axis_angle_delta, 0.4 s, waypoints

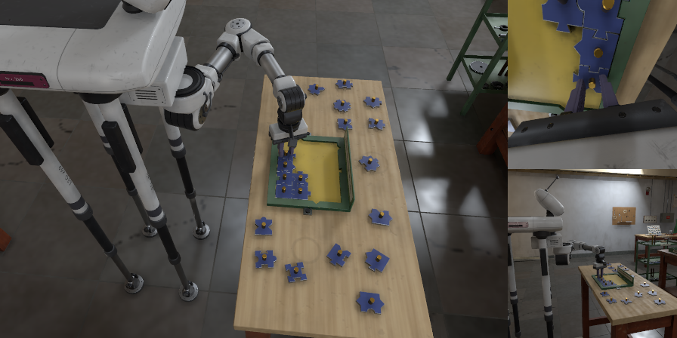R 541 28 29, 0 0 -100, -93 -38 0, 26. Base. Camera 510 -759 916, -6 62 -78, 100 9 0

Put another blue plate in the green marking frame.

position: 0.8 -1.1 3.2; rotation: -0.02 -0.21 -0.98 0.2
base: 0.0 0.0 0.0
